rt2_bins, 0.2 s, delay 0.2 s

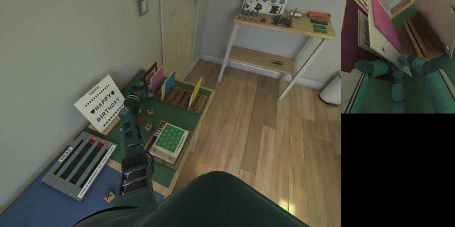R 576 -492 63, 22 -84 -50, -54 32 -78, 0, tips 0 -6 151, 8 5 152, -6 3 150. Base. Head -52 52. Camera 77 -60 672, 39 -48 -79, -78 -62 0

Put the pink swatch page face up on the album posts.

0 118 147 147 126 126 127 182 128 128 128 128 128 129 128 128 128 128 128 128 128 128
